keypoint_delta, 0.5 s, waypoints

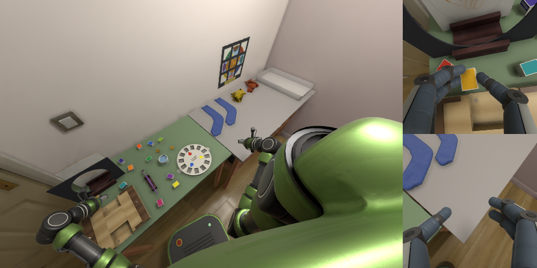R 291 668 473, 21 70 68, 98 -19 -10, 60, tips 0 -39 145, 12 38 147, -12 38 147. L -543 755 162, -43 79 44, 86 21 47, 19, tips 0 18 145, 12 -15 146, -12 -20 147. Base. Camera 1610, 0 79 61, 100 0 0

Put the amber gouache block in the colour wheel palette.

R500500500505499499496501500t500500500i500500500m500500500 L602495554541498516541500542t500499500i500499501m500503499 B500500500
